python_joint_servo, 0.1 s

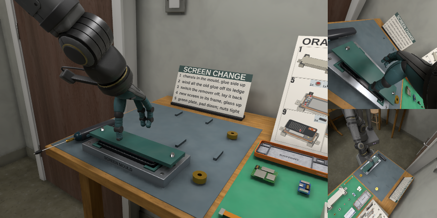R joints 62 11 45 130 49 19 -87, 442 -50 71, 1 -5 -100, 92 39 -1, 71, tips 13 -3 104, 18 80 105, 3 81 105. Torso joints 514. Base. Camera 240 -469 286, 52 78 -34, 83 -55 2
arm.servo_j([1.074, 0.191, 0.787, 2.270, 0.860, 0.325, -1.516])
arm.gripper.move(0.071)
arm.move_thumb(0.013, -0.003, 0.104)
arm.move_index(0.018, 0.080, 0.105)
arm.move_middle(0.003, 0.081, 0.105)
torso.move(0.514)
base.move(0.000, 0.000, 0.000)

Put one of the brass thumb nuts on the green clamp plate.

arm.servo_j([1.073, 0.180, 0.785, 2.269, 0.857, 0.336, -1.506])
arm.gripper.move(0.070)
arm.move_thumb(0.013, -0.002, 0.104)
arm.move_index(0.018, 0.081, 0.105)
